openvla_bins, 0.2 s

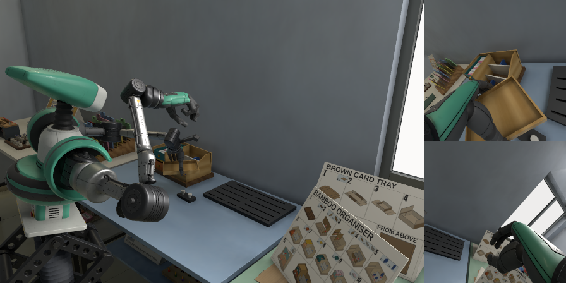R -77 -69 1243, 42 74 53, 74 -61 26, 18, tips 15 30 124, 24 63 125, 7 63 125, -10 41 66, -21 39 59. L -144 118 1777, 11 91 39, 11 38 -92, 96, tips 15 19 119, 21 -112 121, 4 -110 123, -12 -112 118, -28 -102 103. Base. Camera 1605, 1 -94 -33

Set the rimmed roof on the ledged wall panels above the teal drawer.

128 128 128 128 128 128 49 128 128 128 128 128 128 128 128 128 128 128 128 128 128 128 119 113 157 128 110 122 255 127 129 128 128 128 128 128 128 128 128 128 128 129 128 128 128 128 128
